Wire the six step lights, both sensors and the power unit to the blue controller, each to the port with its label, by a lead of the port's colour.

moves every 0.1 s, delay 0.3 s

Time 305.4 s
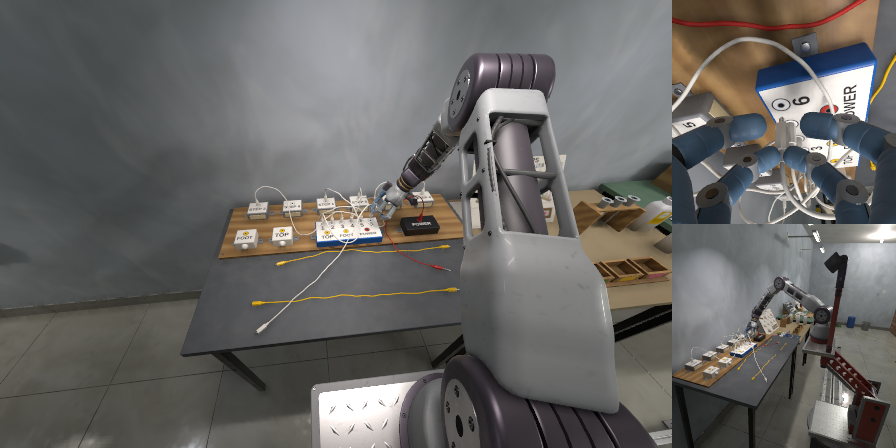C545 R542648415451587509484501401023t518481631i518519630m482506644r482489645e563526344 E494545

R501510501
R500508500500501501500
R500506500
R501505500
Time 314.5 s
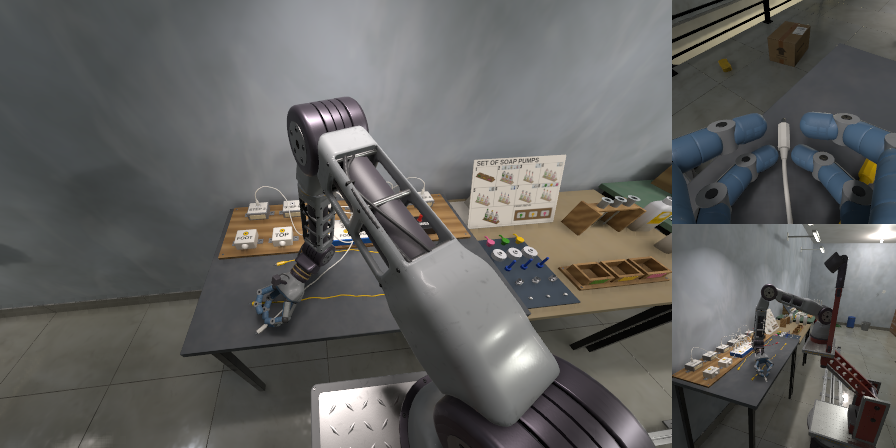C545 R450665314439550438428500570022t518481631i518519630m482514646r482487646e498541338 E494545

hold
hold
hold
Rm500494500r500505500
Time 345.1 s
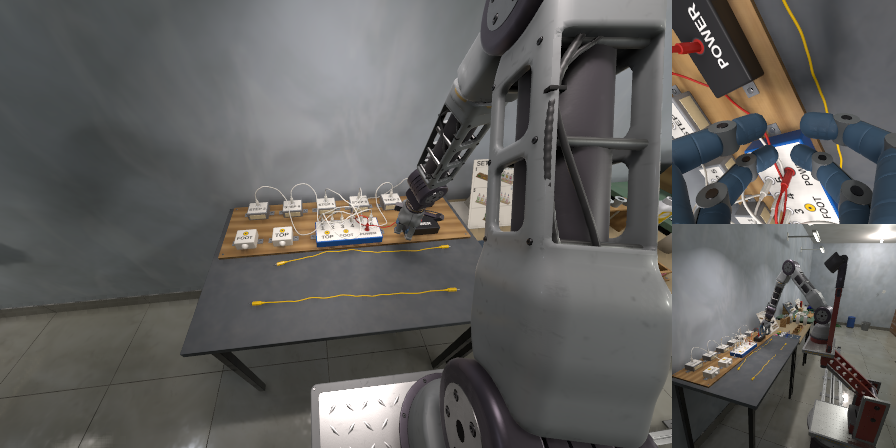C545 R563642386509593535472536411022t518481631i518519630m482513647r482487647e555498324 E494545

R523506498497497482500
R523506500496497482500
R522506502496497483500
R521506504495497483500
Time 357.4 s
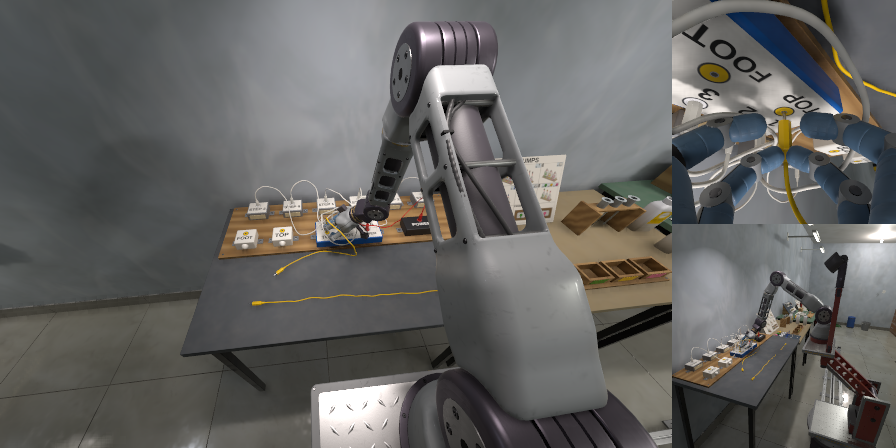C545 R497653396444575535448500415023t518481631i518519630m482509645r482492644e537519340 E494545

R500510499
R500512499
R500514499
R499513500
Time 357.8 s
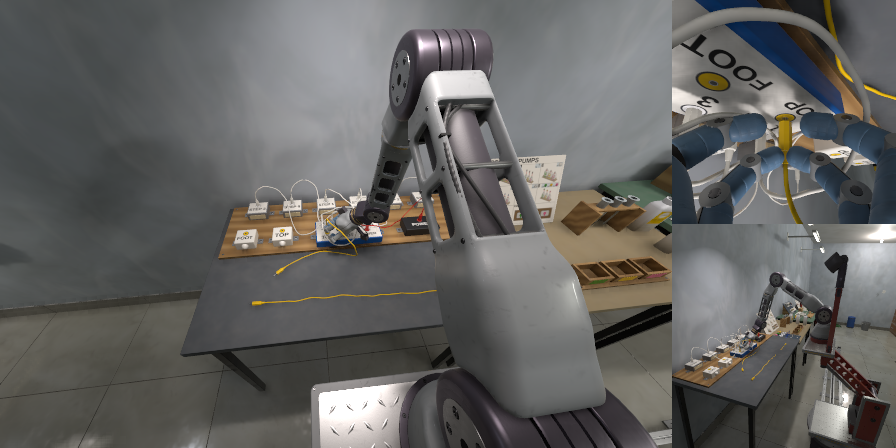C545 R497655397443575535448500415023t518481631i518519630m482509644r482492644e537520341 E494545

R500514499
R500514499
R499513499
R499505499
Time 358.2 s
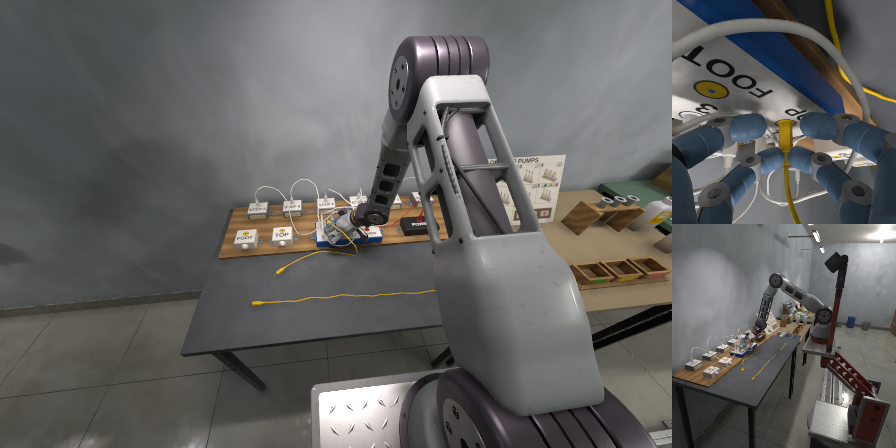C545 R497656397443574536448500415023t518481631i518519630m482510643r482493643e538522342 E494545

R499498499
R499496499
hold
hold
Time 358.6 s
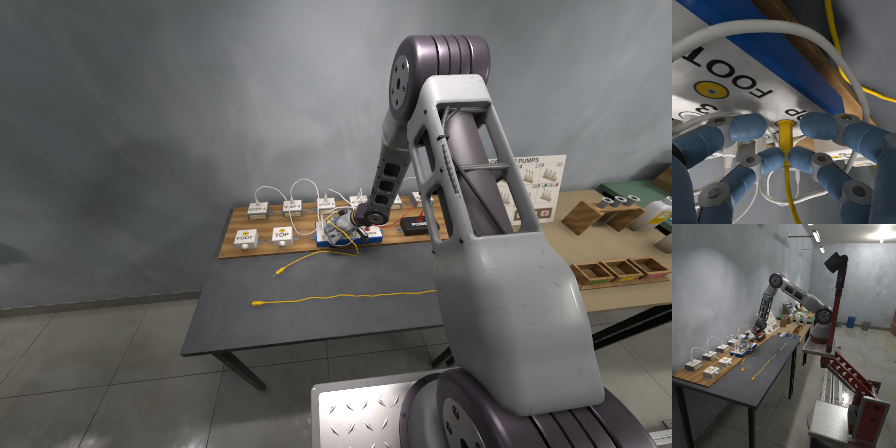C545 R497656396443575535448500415023t518481631i518519630m482510644r482492644e537521341 E494545

Rr500519490
Rm500502499r500498499
Rm500510499r500490499
Rm500510498r500490498
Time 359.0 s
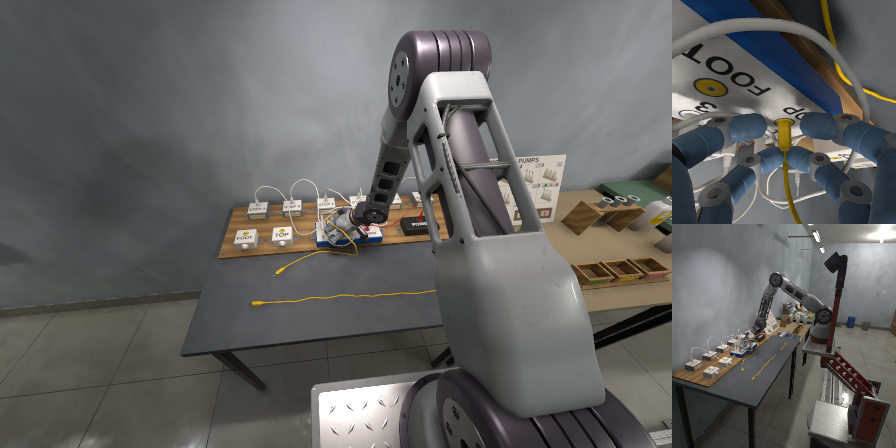C545 R497656396444576534447500415023t518481631i518519630m482509644r482492644e537520341 E494545

Rm500511500r500489500
Rm500501502r500499502
Rm500496503r500504503
Rm500494503r500506503
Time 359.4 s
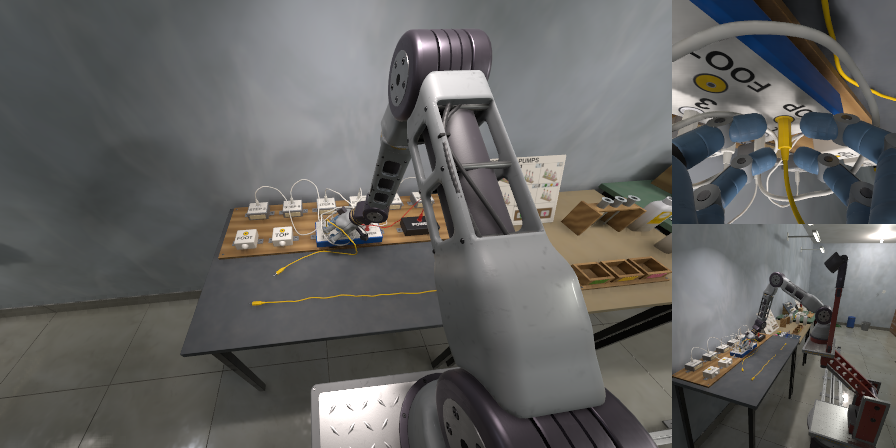C545 R497655396444575534448500415023t518481631i518519630m482518642r482483642e537520341 E494545

Rr500504502
hold
hold
hold
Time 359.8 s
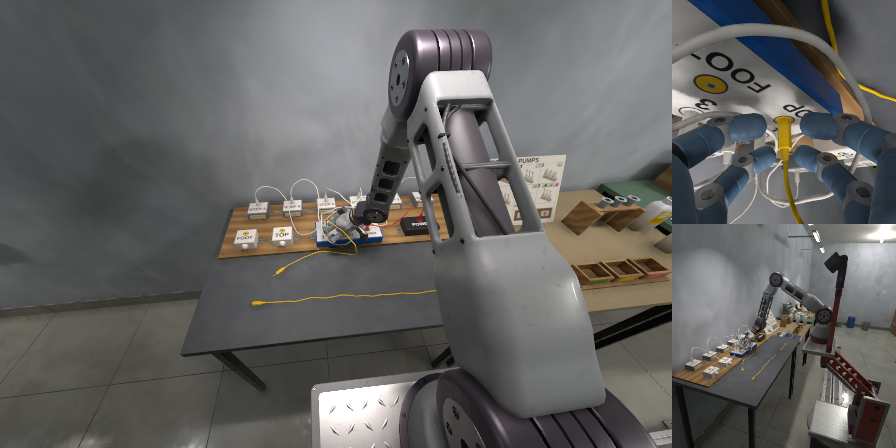C545 R497655396444575534448500415023t518481631i518519630m482515646r482486646e537520341 E494545

R506492497
R512483494
R516472491
R516466490
R512467492500500501500
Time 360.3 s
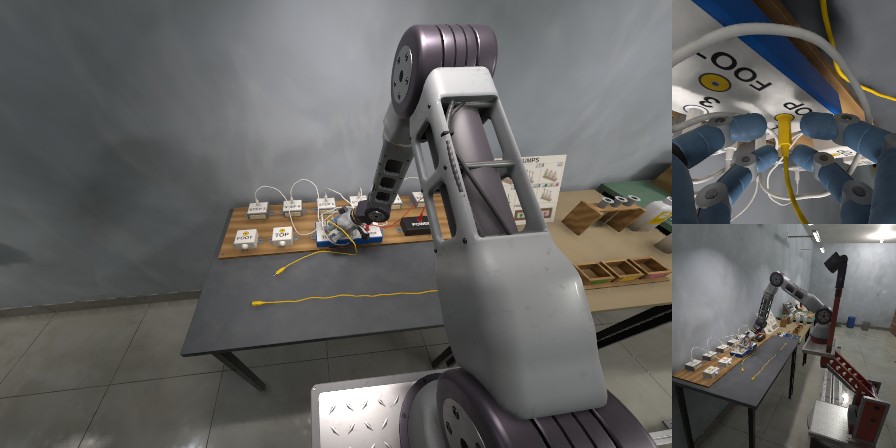C545 R499652395444575535448500415022t518481631i518519630m482514646r482487647e539517339 E494545

R506474494498501502500
R500479492494504504500
R495483489490506507500
R492491488488507509500
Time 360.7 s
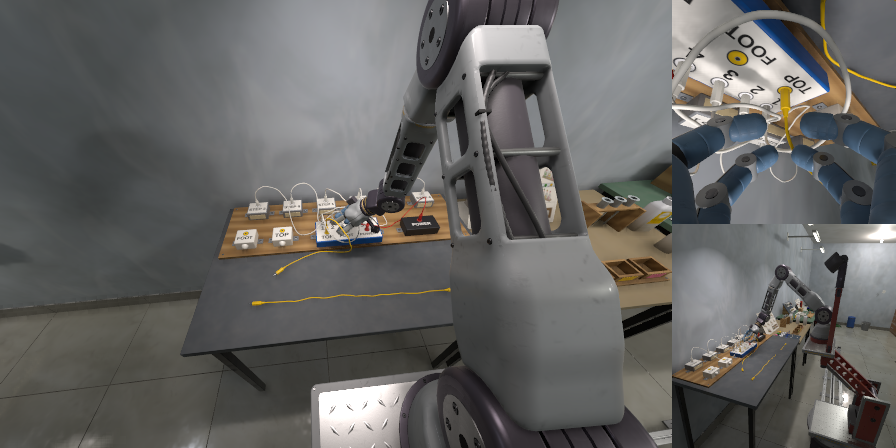C545 R504638392443575534447499415022t518481631i518519630m482513646r482487647e543505331 E494545

R491498487486508509500
R490500487485508509500
R490501487485508509500
R491501486485508508500
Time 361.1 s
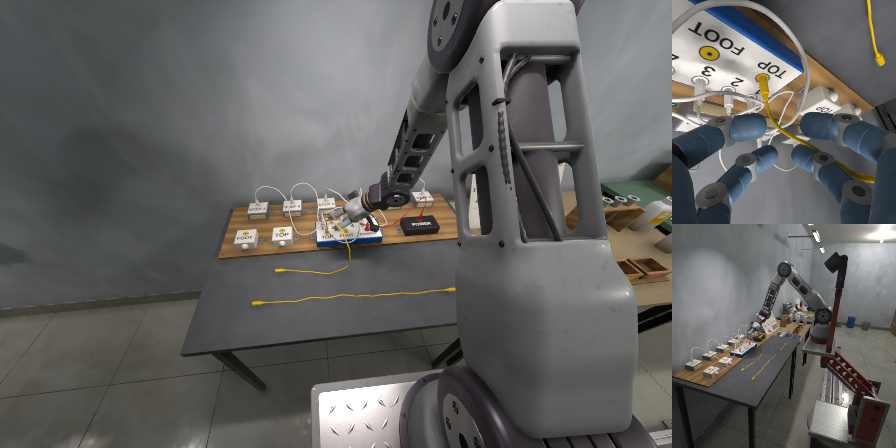C545 R501634386438573528439478424022t518481631i518519630m482513646r482487647e544502328 E494545

R491501486485507508500
R491501486485507508500
R492501486484507507500
R492500486484507506500
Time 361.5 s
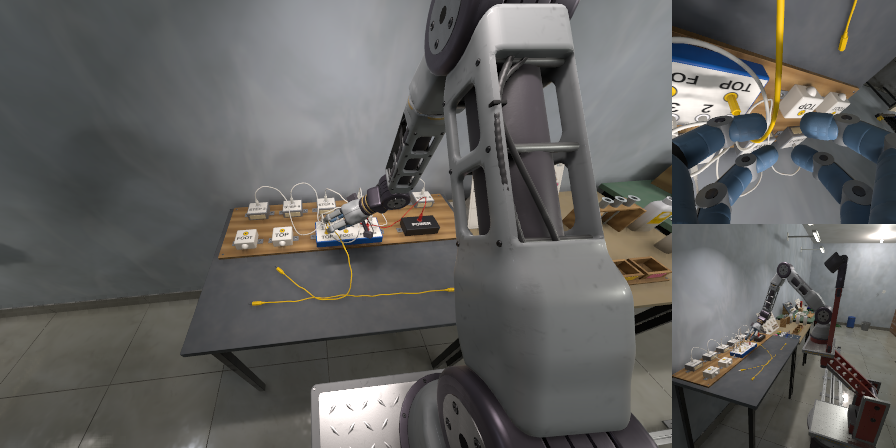C545 R497634380432571519435454439022t518481631i518519630m482513646r482487647e543503329 E494545

R491501488484506506500
R490501489483506506500
R490501491483506505500
R490501492483506504500
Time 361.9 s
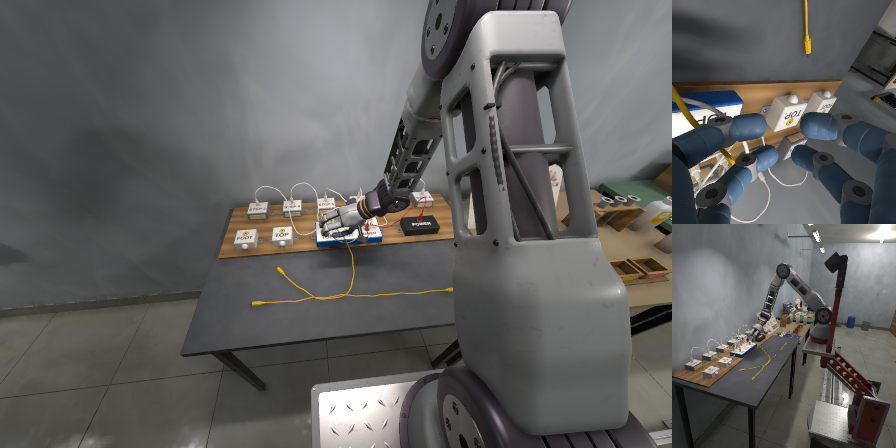C545 R493634374427567510435436459022t518481631i518519630m482513646r482487647e543505330 E494545

R490501493483506504500
R489501494482505504500
R488503495482505503500
R488503497482504502500
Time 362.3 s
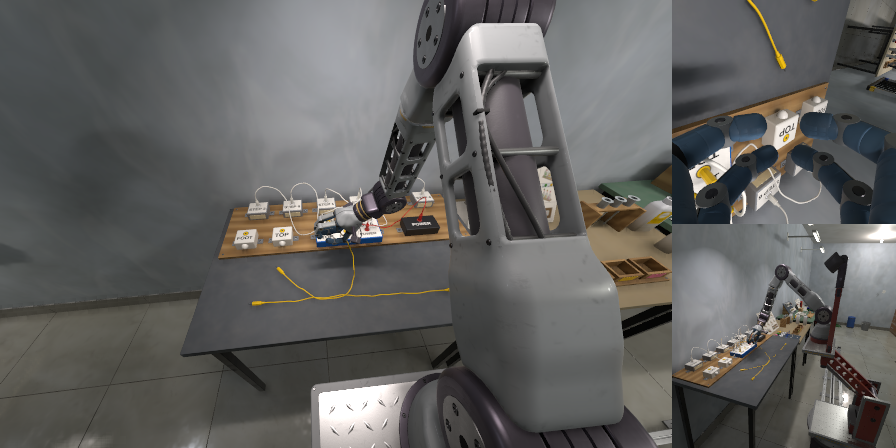C545 R489634370423564500437424484022t518481631i518519630m482513646r482487647e541508333 E494545

R487503497482504502500
R487504499482504501500
R486504500482503500500
R486506501481503499500
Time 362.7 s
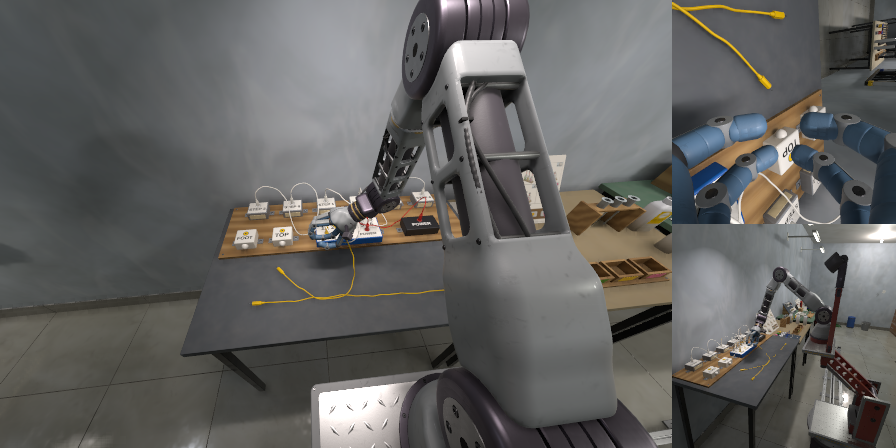C545 R483635367420559488440421509022t518481631i518519630m482513646r482487647e539512336 E494545

R485506501481503498500
R485507502482502498500
R484508502482502497500
R484509503482502495500
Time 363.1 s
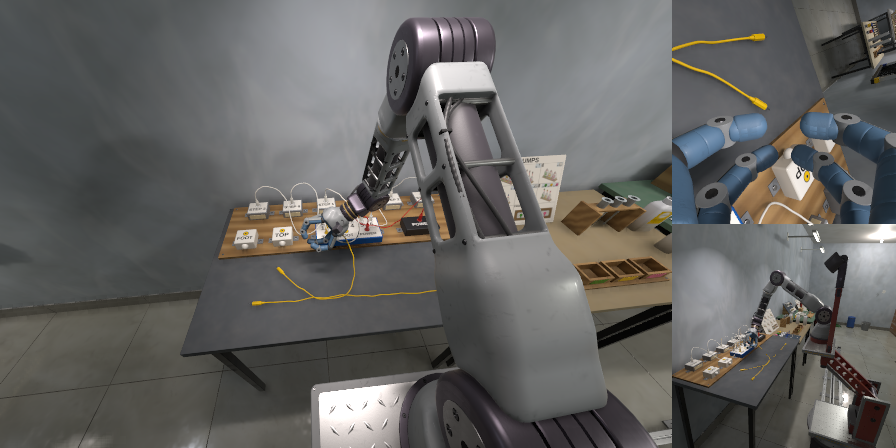C545 R477637367420555476439428534022t518481631i518519630m482513646r482487647e534519340 E494545

R484509503483501494500
R484510503483501494500
R484511502483501493500
R485511501483501492500
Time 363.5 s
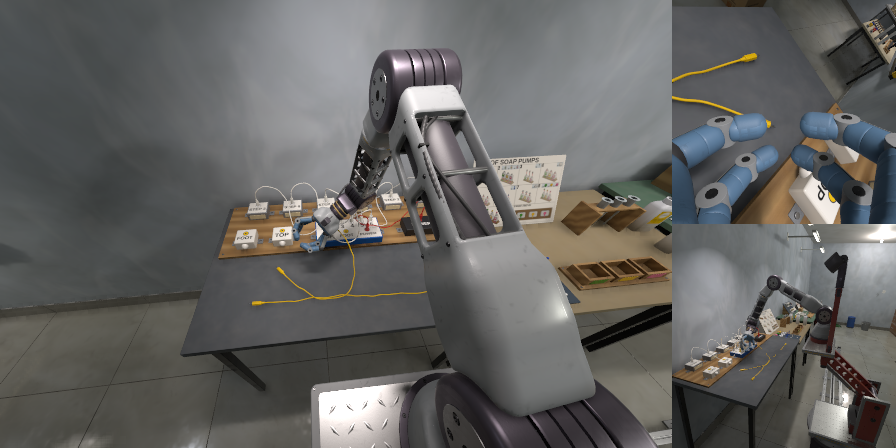C545 R470641368424553463436444552022t518481631i518519630m482513646r482487647e529527343 E494545

R485511500484501491500
R487511499485501490500
R487513499485501489500
R488517499485501488500
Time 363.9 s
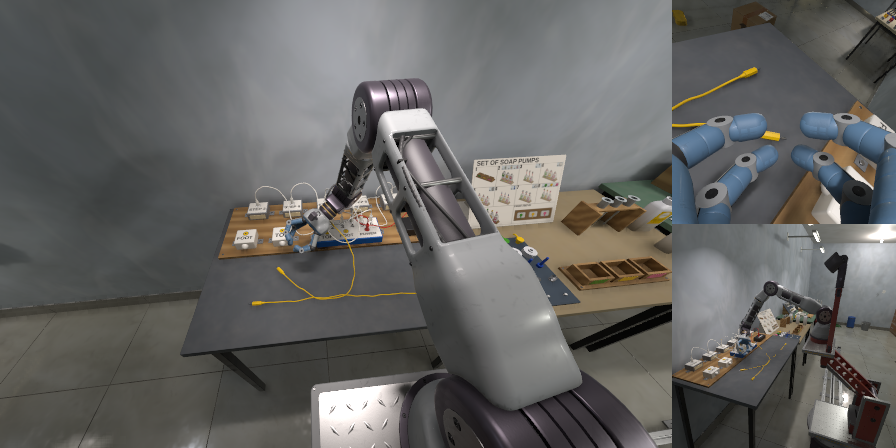C545 R463646368429551450431467565022t518481631i518519630m482513646r482487647e523537346 E494545

R489521498487501489500
R493523498491500492500
R497523499496500496500
R499514500
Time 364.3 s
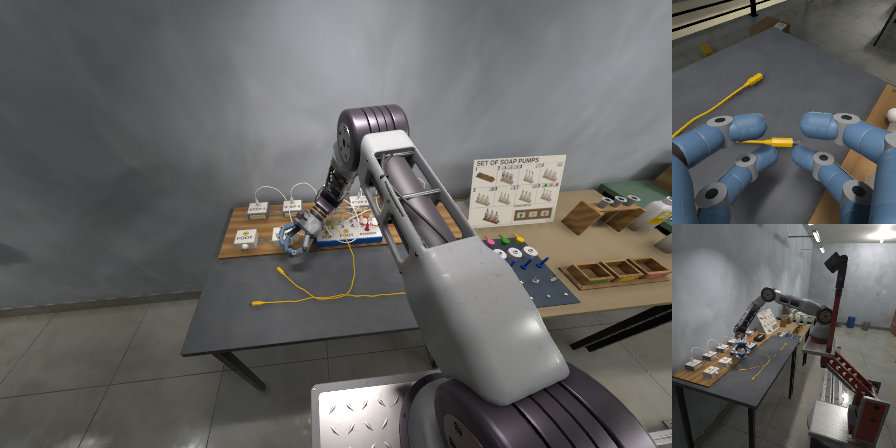C545 R458653367438550440429494570022t518481631i518519630m482513646r482487647e517548348 E494545

hold
R500500500500500500500
hold
hold
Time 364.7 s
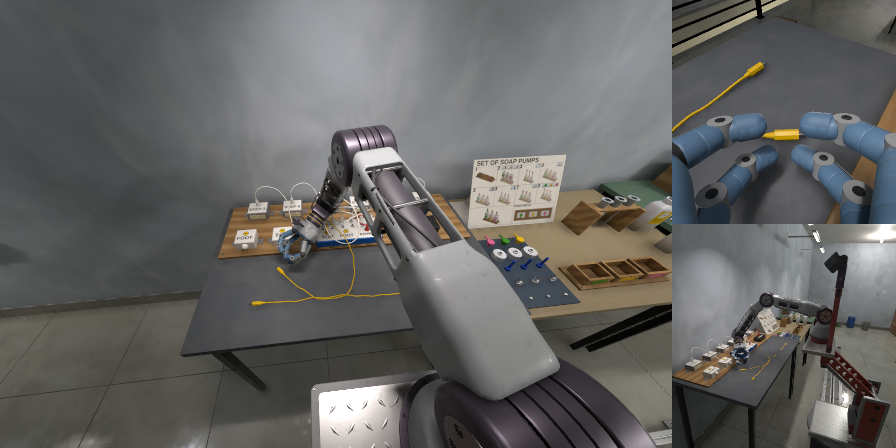C545 R458659367439550438428499570022t518481631i518519630m482513646r482487647e516554349 E494545

hold
hold
hold
R502490503502500497500
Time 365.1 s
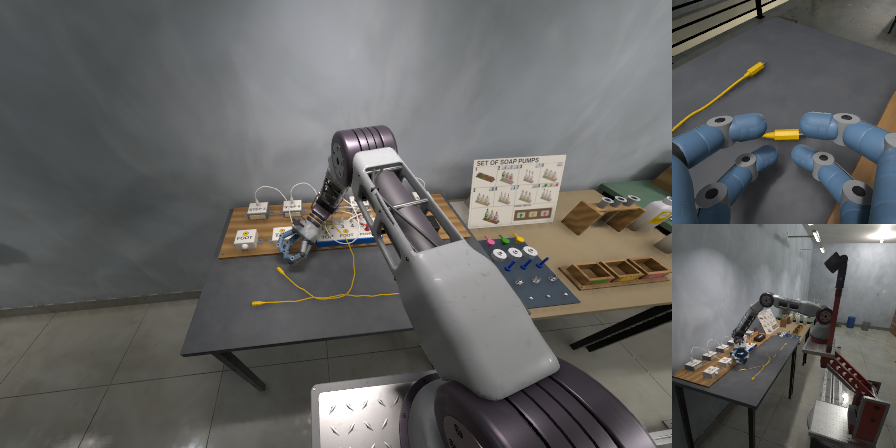C545 R458659367440550438428500570022t518481631i518519630m482513646r482487647e516555349 E494545

R505479506505499493500
R507468509509498489500
R509462511511498487500
R511458511512499486500
R511459511512500487500
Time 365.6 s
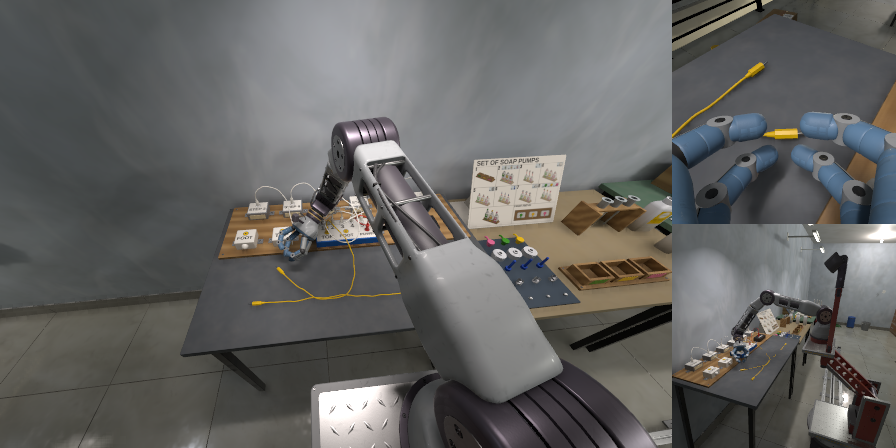C545 R459653368444557440428501569022t518481631i518519630m482513646r482487647e516544346 E494545

R510464509511500489500
R508471508510500491500
R508477508510500492500
R508482507510500493500
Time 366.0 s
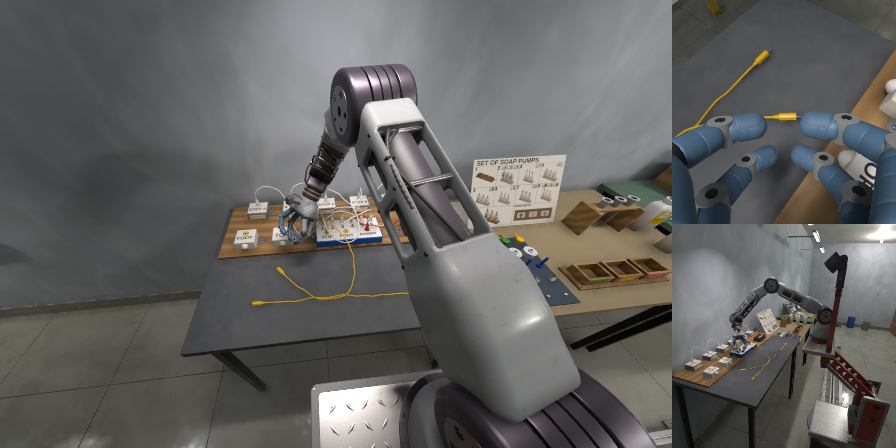C545 R464636374457577452428502569022t518481631i518519630m482513646r482487647e516523337 E494545

R505495505507500495500
R503508502503501497500
R501510501
hold
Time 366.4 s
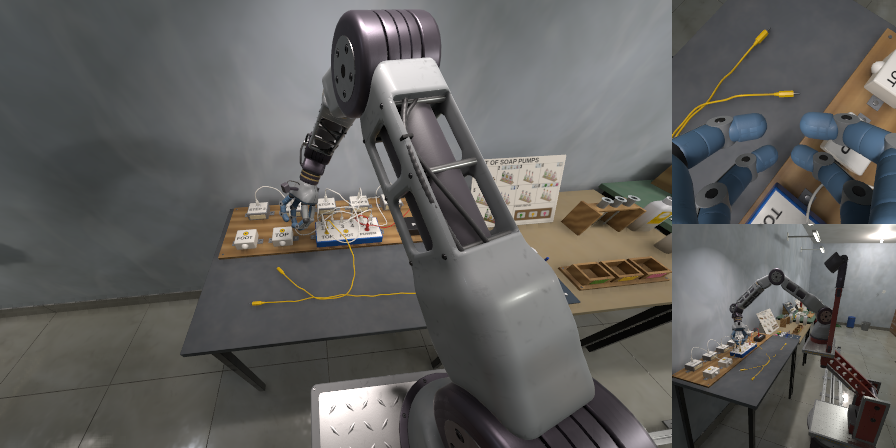C545 R468628377466587464428500569022t518481631i518519630m482513646r482487647e517514331 E494545

hold
hold
R498503494497502502500
R496506488494505505500
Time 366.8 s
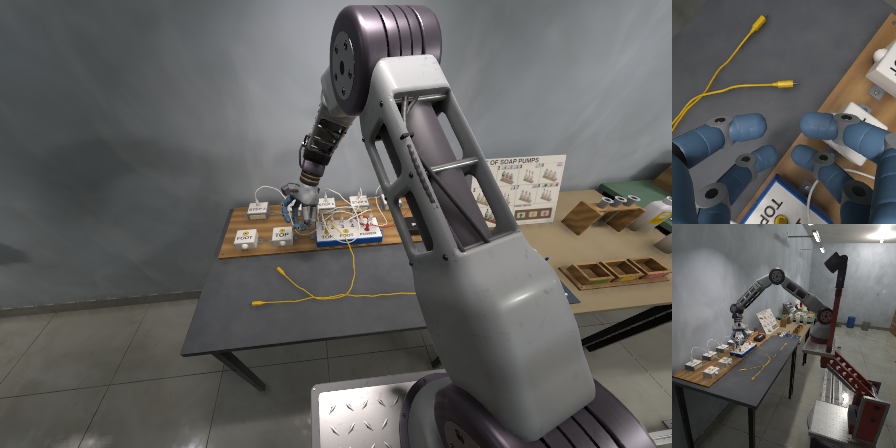C545 R468630377467588466429500570022t518481631i518519630m482513646r482487647e516515332 E494545

R494508483492508509500
R492507480490510510500
R491507481489511511500
R491506483489512511500
